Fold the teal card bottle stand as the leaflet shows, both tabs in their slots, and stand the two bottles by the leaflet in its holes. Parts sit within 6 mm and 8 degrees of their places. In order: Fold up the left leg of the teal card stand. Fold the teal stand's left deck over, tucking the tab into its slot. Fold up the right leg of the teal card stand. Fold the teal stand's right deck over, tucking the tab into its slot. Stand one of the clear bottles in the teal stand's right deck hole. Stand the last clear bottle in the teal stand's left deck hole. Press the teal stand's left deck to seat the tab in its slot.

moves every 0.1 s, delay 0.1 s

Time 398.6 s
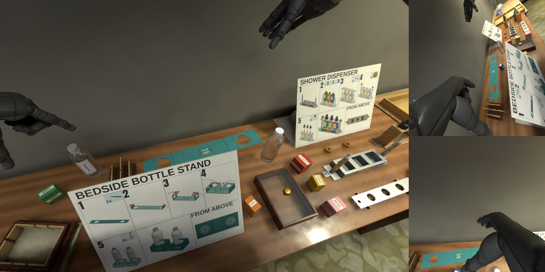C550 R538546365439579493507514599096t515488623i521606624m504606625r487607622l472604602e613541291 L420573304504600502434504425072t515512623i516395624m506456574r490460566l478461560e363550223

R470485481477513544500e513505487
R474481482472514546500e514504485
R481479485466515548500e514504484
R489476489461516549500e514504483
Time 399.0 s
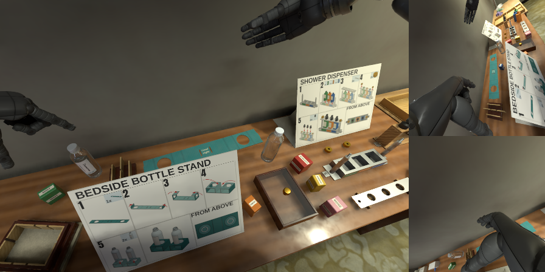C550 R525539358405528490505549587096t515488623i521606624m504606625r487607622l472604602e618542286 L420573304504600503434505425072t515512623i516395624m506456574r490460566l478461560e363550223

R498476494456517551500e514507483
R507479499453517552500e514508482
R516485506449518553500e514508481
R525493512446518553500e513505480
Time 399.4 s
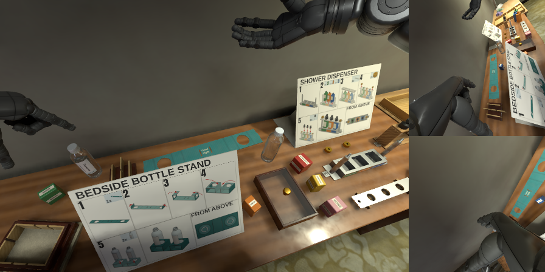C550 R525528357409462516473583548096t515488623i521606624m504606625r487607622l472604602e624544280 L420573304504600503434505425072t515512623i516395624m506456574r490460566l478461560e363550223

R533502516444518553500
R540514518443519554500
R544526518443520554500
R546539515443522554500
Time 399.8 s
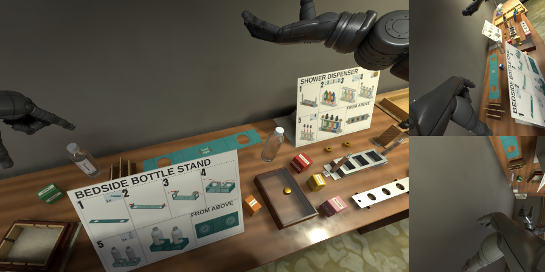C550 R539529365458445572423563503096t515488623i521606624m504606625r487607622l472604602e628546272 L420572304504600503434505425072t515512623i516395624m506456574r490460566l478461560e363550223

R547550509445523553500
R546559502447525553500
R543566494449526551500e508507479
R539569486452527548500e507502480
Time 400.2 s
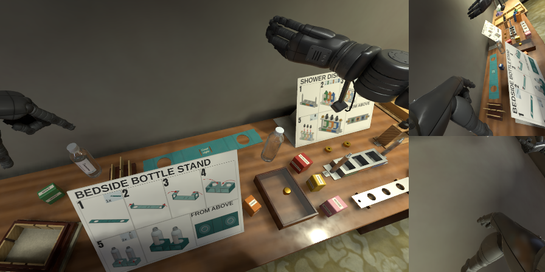C550 R559551369509500600400498509096t515488623i521606624m504606625r487607622l472604602e632549264 L420572304504600503434505425072t515512623i516395624m506456574r490460566l478461560e363550223

R534568478455528544500e506501481
R530568470458530540500e505504482
R525565463460531537500e504505483
R520559460464530532500e504504484
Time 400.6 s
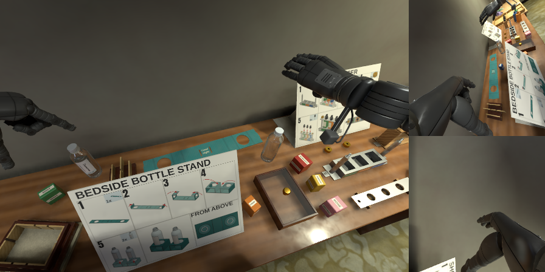C550 R572580359524564573426464556096t515488623i521606624m504606625r487607622l472604602e635550256 L420573304504600503434504425072t515512623i516395624m506456574r490460566l478461560e363550223

R515553458468529528500e503504486
R512546458471527523500e503503487
R509539459474525519500e502503489
R507532463477522515500e503502490
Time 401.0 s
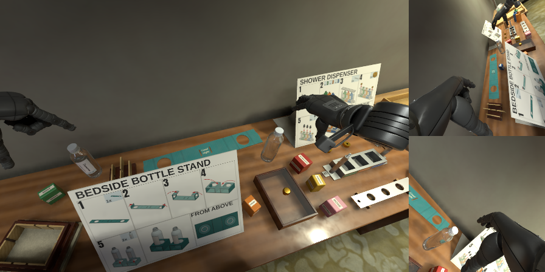C550 R578601341514594531467475591096t515488623i521606624m504606625r487607622l472604602e636552250 L420573304504600503434505425072t515512623i516395624m506456574r490460566l478461560e363550223

R505526467481519512500e502502492
R503520473484515509500e502501494
R502514479488511507500e501501495
R501509486492508504500e501501497
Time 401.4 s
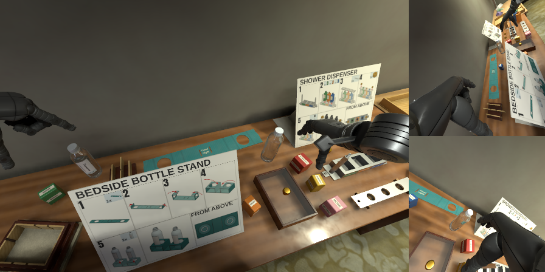C550 R579611327503600505493495600096t515488623i521606624m504606625r487607622l472604602e637553247 L420573304504600503434505425072t515512623i516395624m506456574r490460566l478461560e363550223

R500504493496504502500e500501499
R500501497e500500501
hold
R500500501500500500500
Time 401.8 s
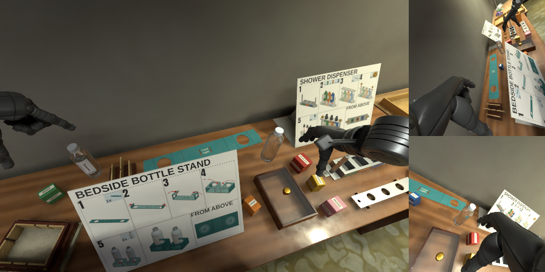C550 R579613324500600500498500600096t515488623i521606624m504606625r487607622l472604602e637553246 L420573304504600503434505425072t515512623i516395624m506456574r490460566l478461560e363550224

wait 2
Rt511507502i500505498m500502500
Rt543533499i502515493m500510498r499506498l499501499
Rt559563483i504530481m500524494r498514495l496506496
Rt544584463i505528479m500538483r497527485l492513490
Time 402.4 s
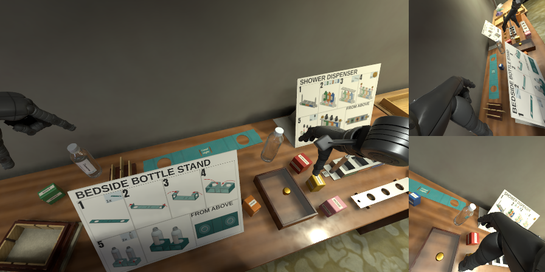C550 R579613324500600500498500600096t532497625i522612622m504610625r487608621l472604602e637553246 L420573304504600503434505425072t515512623i516395624m506456574r490460566l478461560e363550223

Rt499585453i504523479m500534480r496529480l491515487
Rt482554468i502510489m501516488l492512488
Rt483523487i501503496m501507493r498508493
Rt491505499i501500500m500498502r499502498
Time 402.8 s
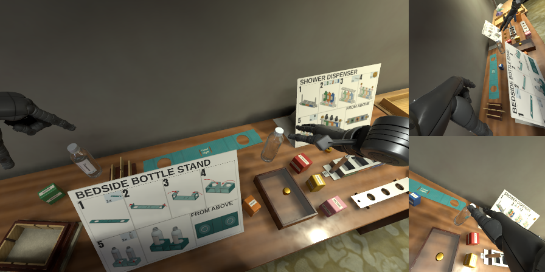C550 R579613324500600500498500600035t567596579i526641600m504650606r483640602l463617592e637553246 L420573304504600503434505425072t515512623i516395624m506456574r490460566l478461560e363550223

Rt494496507i502493507m500467519r501482514l499499500
Rt489488514i502484513m500411511r504435520l504467514
Rt482482515i502475517m501397467r507402487l513428500
Rt479486509i501483511m501432439r506420444l516425466
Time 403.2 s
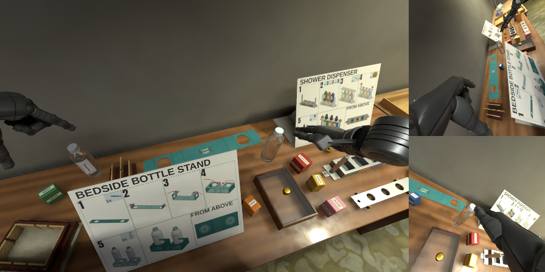C550 R579613324500600500498500600010t555596585i528633608m504608626r484616617l462610598e637553246 L420573304504600503434505425072t515512623i516395624m506456574r490460566l478461560e363550223

Rt484492503i500489506r504463444l507456451
Rt492498498i500493503m500499481l505490467
Rt498497500i500495502m500500495r500500493l503501490
R500499501t500496502r500501495l501501495 L500501502t500498501i499506502
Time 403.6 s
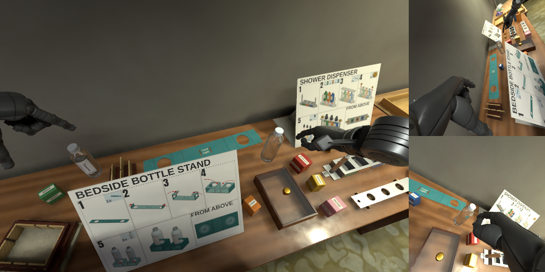C550 R579613324500600500498500600000t533582593i529613621m505540566r490537563l477536559e637553246 L420573304504600503434505425072t515512623i516395624m506456574r490460566l478461560e363550223

R494496503498496500500 L501512514500503500500t500493501i499512501
R485492506497490500500t501498501r500500498l500501498 L502526531500505500500t500488501i500515499
R475491509495485501500t500499500r500500499l500501499 L503538543500507500500t500486501i500511496
R469492512495484501500 L504543546501508500500i500510489
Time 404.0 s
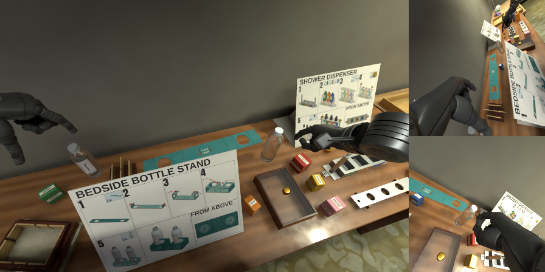C550 R577612325500600498493502600000t533579594i529610622m505540564r490537559l478537555e636553249 L420577309504600503431505427060t515507624i515408625m506456574r490460566l478461560e362550228

R463494513495484501500r500501500 L506544544501508499500i501511484
R457497513495484501500e484488545 L507545541501508499500t500499497i500506490
R451501515495484501500e480487551 L509546539501507500500t500495493i500503493
R448504516496484501500e473488554 L510546536501508500500t500490485i500501498
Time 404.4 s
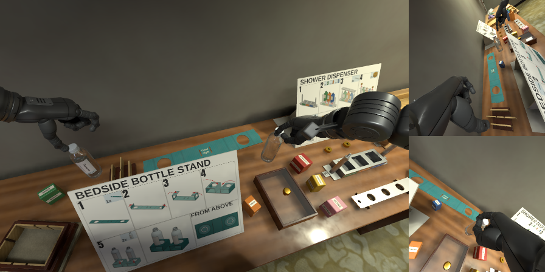C550 R563610328500600491471508595000t533578594i529610622m505540564r490538558l478538554e633550262 L423594325505600502424506435042t515496624i516421610m506456574r490460566l478461560e363554243

R445507517496484501500 L511545533501508500500t500490484
R444510517495484501500 L511544530501507500500t501493497i501504499m500500499r500500499e511516534
R443514516495485501500 L512542526501507500500t499505504i500500499m500501500e512515531
R444516516496485501500 L513541523501507500500t500499497i500499500m500500501
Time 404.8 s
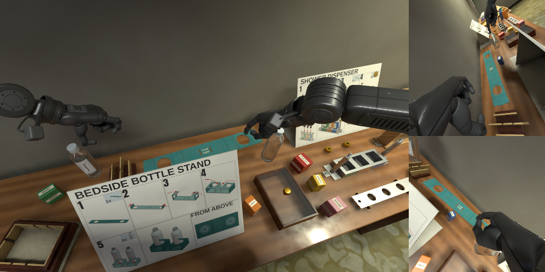C550 R542612335502599485452514586000t533578594i529610622m505540564r490538559l478538554e621546283 L427611338506600502418506443029t516484610i516423608m506456574r490460566l478461559e367561257

R445520515496485501500 L514540519501507500500t499495496i500504499m500500499r500500499l501500499
R447522515496485502500 L513539516501507500500t500501497i500499500m500499500r500500501l501500500
R449526514496486502500 L514536512501507500500t500502499i500499500r500500501
R450529514497486502500 L514535509501507499500t501501497m500500501l500500501
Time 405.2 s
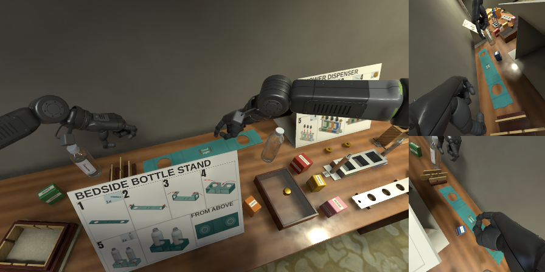C550 R521620341504598479435519574000t533578594i529610622m505540564r490538559l478538554e604550300 L432628346506600502413506451027t515483610i516425607m506456574r490460565l479461559e372568268

R453534513497485501500e448524526 L515534505502507500500
R455538512496485501500 L514533502501507500500e513516513
R460542511497486501500 L515531498501507500500
R464545510497488501500 L515528495501506500500
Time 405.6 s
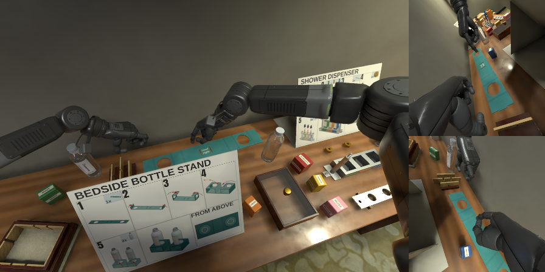C550 R503632346508596475422522558000t533578594i529610622m505540564r490538559l478538554e585558310 L437641349507600503409507460029t516484607i516423607m506456575r490460566l479461560e378575273

R472551508498491501500 L516527490501504500500
R478551506 L514523487500502500500
R487538503 L511515488500501500500
R495518501501500500500 L505506493
